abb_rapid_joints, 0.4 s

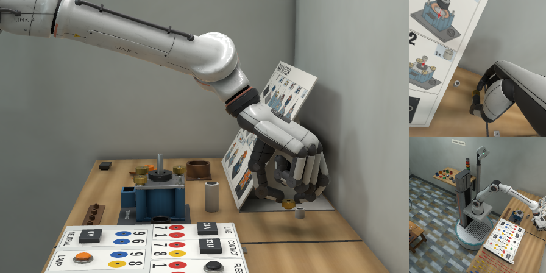R joints -10 26 81 -34 46 24, 784 94 45, 0 0 -100, 97 -22 0, 5, tips 25 47 155, 26 85 157, 9 61 94, -14 58 83, -30 58 76. Torso joints 302. Base. Camera 672 -1045 390, -4 98 -19, 100 4 0
MoveAbsJ [-10.0,26.3,81.2,-33.6,45.9,23.6], vmax, fine, tool0;
g_MoveTo 4.9;
Set_thumb [25.0,46.8,154.6];
Set_index [25.8,84.6,156.9];
Set_middle [9.3,61.5,93.7];
Set_ring [-13.7,58.0,83.1];
Set_little [-30.1,57.7,75.6];
Set_torso [302.4];
Set_base [0.0,0.0,0.0];

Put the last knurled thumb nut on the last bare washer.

MoveAbsJ [-6.6,16.3,89.2,-12.6,43.2,-8.5], vmax, fine, tool0;
g_MoveTo 0.0;
Set_thumb [25.6,56.5,150.5];
Set_index [27.3,75.4,152.7];
Set_middle [9.3,63.8,89.1];
Set_ring [-14.2,60.5,80.0];
Set_little [-30.5,59.4,71.7];
